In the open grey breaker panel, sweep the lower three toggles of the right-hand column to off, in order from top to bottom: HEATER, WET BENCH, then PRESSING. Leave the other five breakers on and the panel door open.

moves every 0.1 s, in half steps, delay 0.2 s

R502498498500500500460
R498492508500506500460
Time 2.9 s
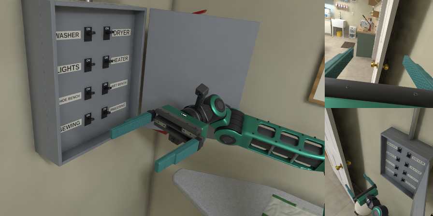C523 R493573361433507426426495567128e636586383

R492486519500512500460
R487478532500522498500
R480474547498530498500
R478466557498536498460
R474464568499540496460
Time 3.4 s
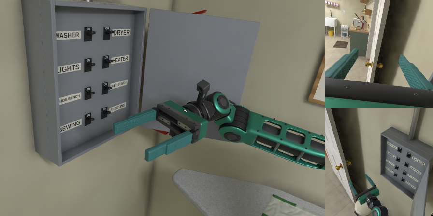C523 R491570366425508434434496575090e638583380

R477458573501542496460
R476454577500542498460e480440457
R480452580498542498460e472442459
R479452581498540498460e465444464
R480450586499542496460e460446467
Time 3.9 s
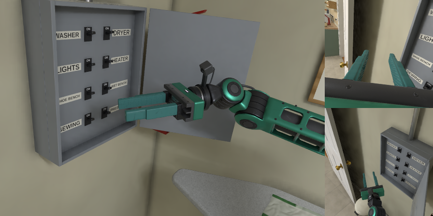C523 R483561384407510464463498593048e641569365

R482450588499542496460e454446468
R487450585500542498460
R489452583500542498478
R492454580498542498500
R493456576498542498500
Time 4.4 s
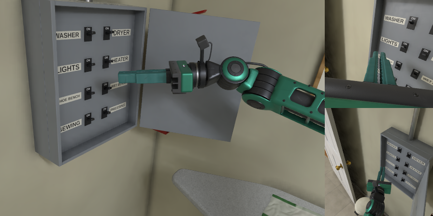C523 R478548407401514498498500600006e635555352

R496460571500540498500
R499466563501538496500
R502472551498532498500
R503476537498524498500
R505484524500514500500
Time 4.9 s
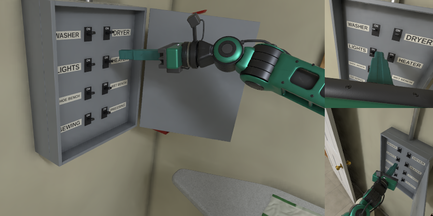C523 R476539426407517532532500595000e625543339

hold
R506498501
hold
hold
R505498497
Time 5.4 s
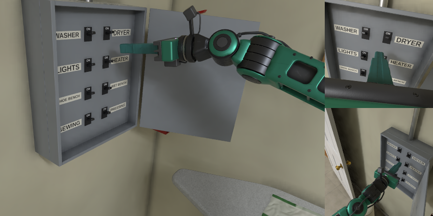C523 R475536431410517540540500592000e620540336

hold
R507498495
R509496494
R507496495e475496513
Re474496515
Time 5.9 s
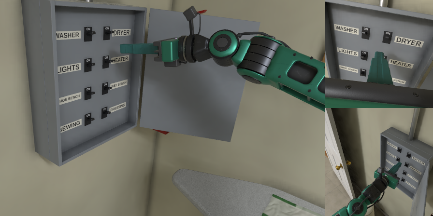C523 R476536430410517540540500592000e620540335

R503498496
R504498499
R491508513
R477518532
R465518542
